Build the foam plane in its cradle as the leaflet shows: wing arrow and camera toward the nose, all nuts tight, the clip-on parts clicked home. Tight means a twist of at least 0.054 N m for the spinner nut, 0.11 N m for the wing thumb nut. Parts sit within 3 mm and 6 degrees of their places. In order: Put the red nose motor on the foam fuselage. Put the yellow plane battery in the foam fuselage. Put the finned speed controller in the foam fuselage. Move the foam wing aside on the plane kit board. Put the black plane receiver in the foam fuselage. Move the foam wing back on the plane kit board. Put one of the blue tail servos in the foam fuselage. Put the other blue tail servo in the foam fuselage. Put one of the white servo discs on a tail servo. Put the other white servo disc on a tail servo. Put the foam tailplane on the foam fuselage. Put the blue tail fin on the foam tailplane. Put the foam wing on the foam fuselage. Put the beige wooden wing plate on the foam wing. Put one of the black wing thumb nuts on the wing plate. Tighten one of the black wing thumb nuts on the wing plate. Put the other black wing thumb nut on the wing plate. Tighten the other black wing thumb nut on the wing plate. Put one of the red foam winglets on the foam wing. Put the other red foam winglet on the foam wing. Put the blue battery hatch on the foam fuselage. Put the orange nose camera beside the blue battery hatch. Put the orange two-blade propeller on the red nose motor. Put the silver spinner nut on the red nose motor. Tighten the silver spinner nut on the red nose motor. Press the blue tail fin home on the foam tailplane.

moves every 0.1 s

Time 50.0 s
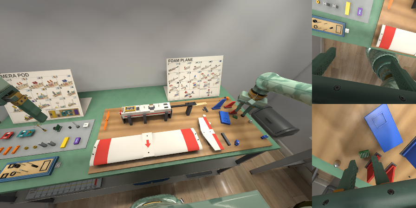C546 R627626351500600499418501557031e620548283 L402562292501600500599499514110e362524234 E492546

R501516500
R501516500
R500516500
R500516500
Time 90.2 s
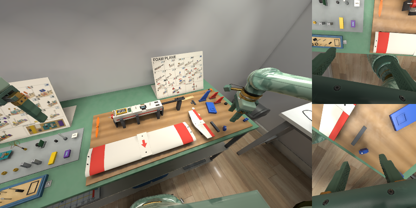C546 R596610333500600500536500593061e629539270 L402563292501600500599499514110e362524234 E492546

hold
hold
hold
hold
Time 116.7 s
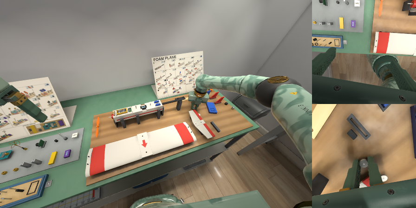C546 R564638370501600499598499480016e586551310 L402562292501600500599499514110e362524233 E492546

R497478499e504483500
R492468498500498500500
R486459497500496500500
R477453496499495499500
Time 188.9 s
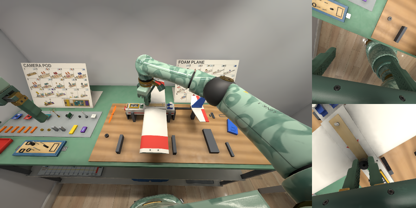C546 R487607353501600500464500407018e547553314 L402563292501600500599499514110e362524234 E492546

R500507500
R500505500
R500502500501500500500
hold
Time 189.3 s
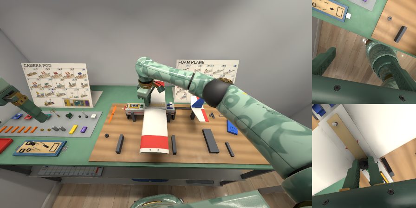C546 R487609353501600500464501407018e547555314 L402563292501600500599499514110e362524234 E492546

hold
R501501500500502500500
R501501500500511500500
R501501500500524500500
R501501500500540500500
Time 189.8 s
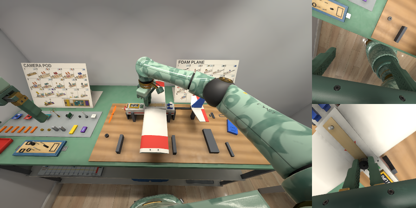C546 R487609353501600500449501414018e547554315 L402563292501600500599499514110e362524234 E492546

R501501500500551500500e501490502
R501501500500557500500
R501501500500558500500
R501501500500557500500
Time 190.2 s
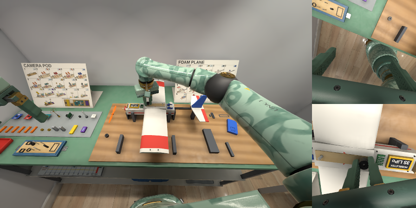C546 R487609353501600500403501475018e547550315 L402563292501600500599499514110e362524234 E492546

R501501500500558500500
R501501500500558500500e501489501
R501501500500558500500
R501501500500558500500
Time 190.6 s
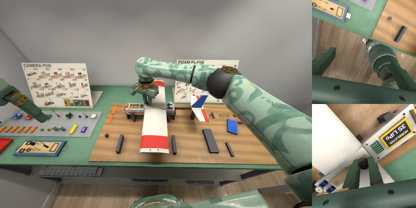C546 R487609353501600500417501556018e547546316 L402563292501600500599499514110e362524234 E492546

R501501499500558500500
R502501499500557500500e500488501
R502501499500557501500
R502501499500557501500
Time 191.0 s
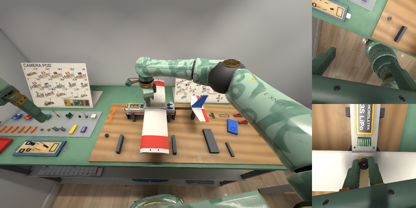C546 R487608353501600500487500599018e547541316 L402562292501600500599499514110e362524234 E492546

R501501499500558500500
R501501499500558500500e496487499
R501501499500558500500
R502501499499557500500
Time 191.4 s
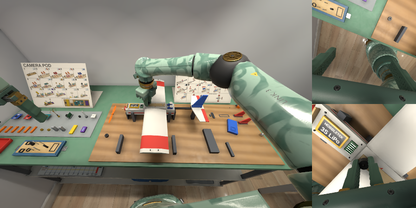C546 R487608353501600501566499576018e546536315 L402562292501600500599499514110e362524234 E492546

R501501499499557500500
R501501498500558500500e494487498
R501502498500558500500
R501502499500557500500
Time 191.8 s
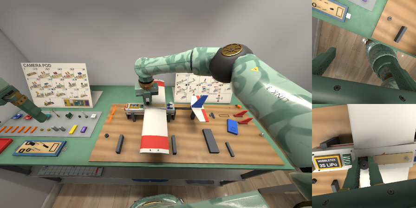C546 R487608353501600501600499501018e544531315 L402562292501600500599499514110e362524234 E492546

R501501499500557500500e500499499
R501501499500557500500
R501501499500555501500e501502501
R501501499500546500500
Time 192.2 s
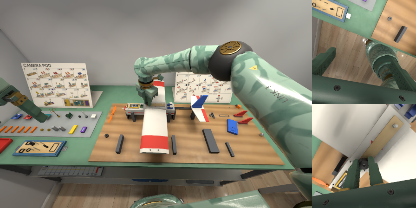C546 R487609353501600501568500427018e543530314 L402563292501600500599499514110e362524234 E492546

R501501499500533500500
R500501499500518500500
hold
hold
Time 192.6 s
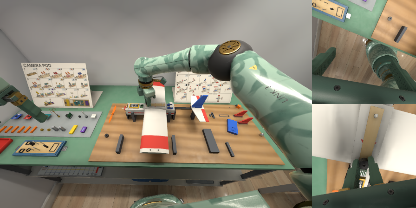C546 R487608353502600501542500409018e542529314 L402562292501600500599499514110e362524234 E492546

hold
R501501499500500500510
hold
R500501499
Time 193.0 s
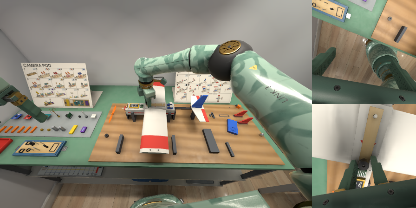C546 R487609353502600500541500409028e542530314 L402562292501600500599499514110e362524234 E492546

hold
R500499499500493500500
R500499499500482500500
R500499500500467500500
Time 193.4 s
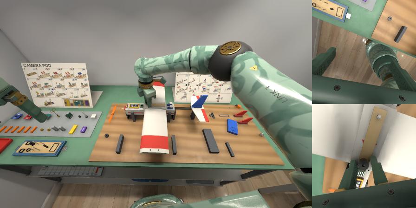C546 R487609353502600501552500415028e543530314 L402562292501600500599499514110e362524234 E492546

R500499500500454500500
R501499500500445500500
R501499499500443500500
R501500499500442500500
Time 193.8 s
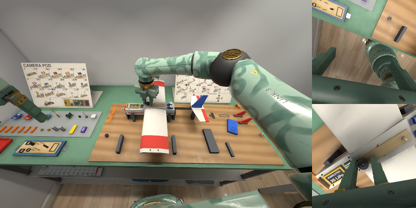C546 R487609353501600501596499473028e546535315 L402562292501600500599499514110e362524233 E492546

R501500500500442500500e504510501
R501499501500443500500
R500499500500443500500
R500499500500442500500
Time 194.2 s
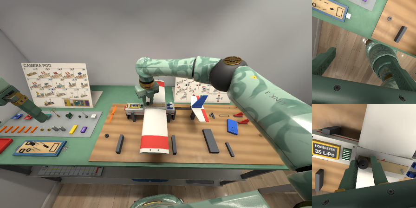C546 R487609353501600500589499545028e547540316 L402563292501600500599499514110e362524234 E492546

R500499500500442500500
R501499500500442500500
R500499500501443500500
R500500500501443500500e500507500
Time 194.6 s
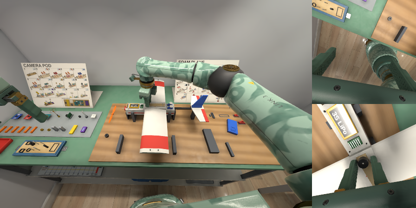C546 R487608353500600500515500599028e548546316 L402563292501600500599499514110e362524234 E492546

R500500500501442499500
R500499500501442499500
R499499499500442500500
R500499499500443500500
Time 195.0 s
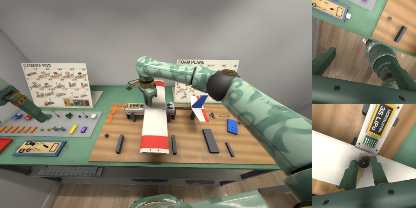C546 R487608353501600500435501576028e548549315 L402562292501600500599499514110e362524233 E492546

R500499500500443500500
R500500500500442500500
R500499500501442500500
R501499499501443500500
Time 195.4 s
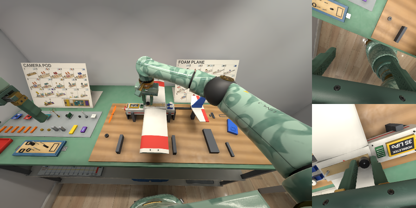C546 R487608353501600500400501502028e547554314 L402562292501600500599499514110e362524233 E492546

R501499499501443500500e500506499
R500500499500442500500
R500499500500442500500
R500500500500448500500
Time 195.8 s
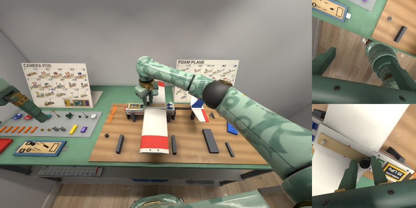C546 R487608353501600500432501426028e547557314 L402563292501600500599499514110e362524234 E492546

R500499500501460500500
R500500499501474500500
R500499499500489500500
hold
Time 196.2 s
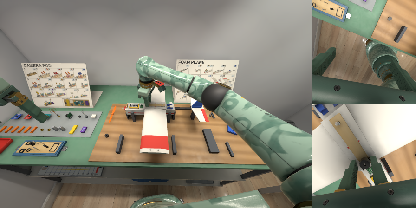C546 R487608353501600500468501405028e547559313 L402563292501600500599499514110e362524234 E492546

R500499500500500500500
hold
hold
R500500499500500500486
hold
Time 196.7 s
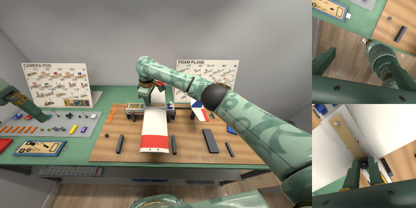C546 R487608353501600500468501405018e546559313 L402563292501600500599499514110e362524234 E492546

hold
hold
R501500500500507500494
R501500500500518500500
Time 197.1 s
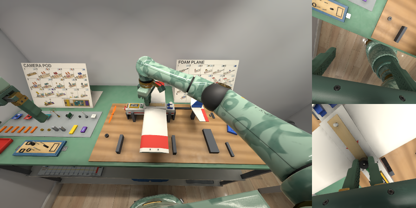C546 R487608353501600500461501408018e547559313 L402563292501600500599499514110e362524234 E492546

R501500500500532500500
R500500500500546500500
R500500500500554500500
R501500500500557500500
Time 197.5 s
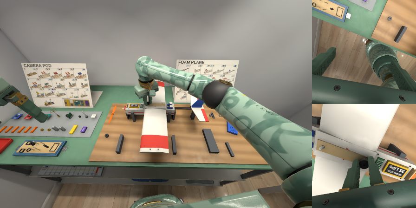C546 R487608353501600500412501453018e547556314 L402563292501600500599499514110e362524234 E492546

R501500500500558501500e503489503
R501500500500557501500
R501500500500557500500
R501500500500558500500
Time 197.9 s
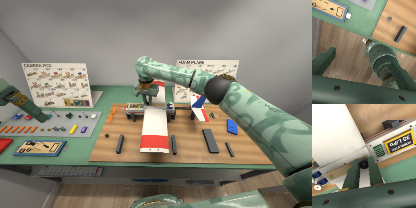C546 R487608353501600500406501535018e548552315 L402563292501600500599499514110e362524234 E492546

R502500500500558500500
R502500500500557500500
R502500500500557500500
R502500500500558500500e500488502
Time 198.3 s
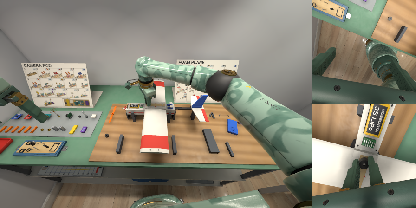C546 R487608353501600501463500593018e548549315 L402563292501600500599499514110e362524234 E492546

R502500500499558500500
R502500500499557500500
R502500499500557500500
R503501499500558500500
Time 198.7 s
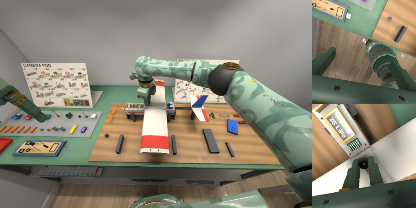C546 R487608353501600501545499589018e548544316 L402562292501600500599499514110e362524233 E492546

R503501499500558500500
R502501499499557500500e496488500
R502501499499557500500
R502501499499557500500
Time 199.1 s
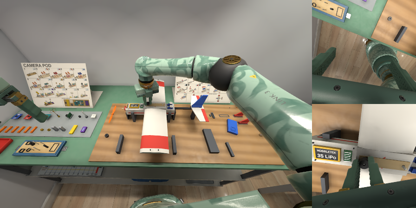C546 R487608353501600501597499525018e547539316 L402563292501600500599499514110e362524234 E492546

R502501499500558500500
R502501498500557500500e496486499
R501501498500557500500
R501501498499557500500
